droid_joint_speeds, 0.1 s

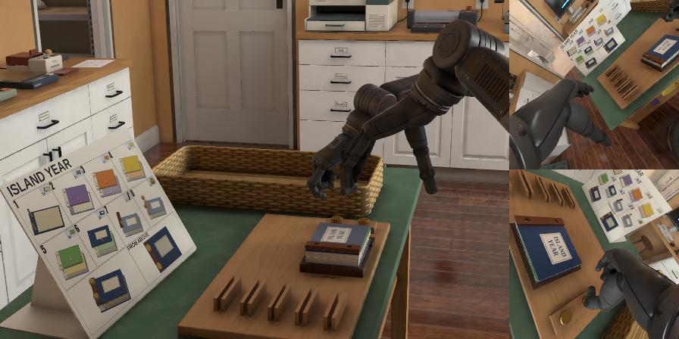R joints 79 69 -84 111 72 -49 17, 480 -275 101, 0 0 -100, 88 48 0, 21, tips 17 22 106, 17 72 108, 6 44 74, -10 40 66, -22 39 59. L joints 111 70 -77 133 -92 82 -132, 369 217 303, 0 0 -100, -95 31 0, 96, tips 15 12 123, 21 -106 124, 4 -106 125, -13 -107 122, -28 -104 102. Torso joints 278. Base. Camera 390 1337 667, 15 -94 -29, -99 -15 -3

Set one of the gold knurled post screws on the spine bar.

[-0.25, 0.11, -0.06, -0.12, -0.20, 0.28, 0.13, 0.78, 0.000, 0.000, 0.000, 0.000, 0.000, 0.000, 0.000, 0.000, 0.000, 0.000, 0.000, 0.000, 0.000, 0.000, 0.000, 0.00, 0.00, 0.00, 0.00, 0.00, 0.00, 0.00, 0.00, 0.000, 0.000, 0.000, 0.000, 0.000, 0.000, 0.000, 0.000, 0.000, 0.000, 0.000, 0.000, 0.000, 0.000, 0.000, 0.000, 0.000, 0.000, 0.00]
